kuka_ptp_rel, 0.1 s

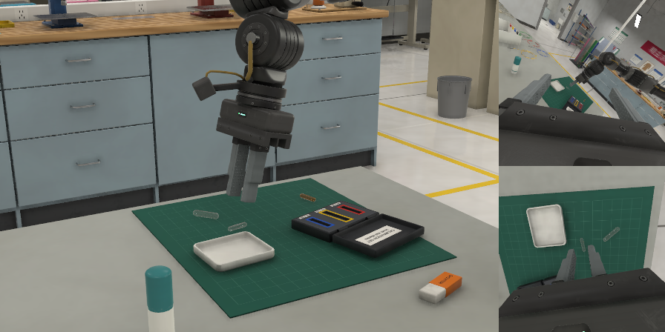R joints 77 13 -82 59 -73 -19 -72, 673 -126 858, 24 10 -97, 38 -92 0, 24. L joints 4 54 -4 143 -30 -14 -88, 454 205 1093, 68 -73 -7, -66 -65 38, 110. Torso joints 745. Camera 886 754 1184, -24 -92 -30, -97 25 -2

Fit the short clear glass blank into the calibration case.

R: PTP_REL {A1 -0.21, A2 -0.09, A3 -0.09, A4 -0.07, A5 0.23, A6 -0.13, A7 -0.05}
L: PTP_REL {A1 -0.15, A2 0.05, A3 0.11, A4 -0.03, A5 0.07, A6 0.12, A7 -0.03}
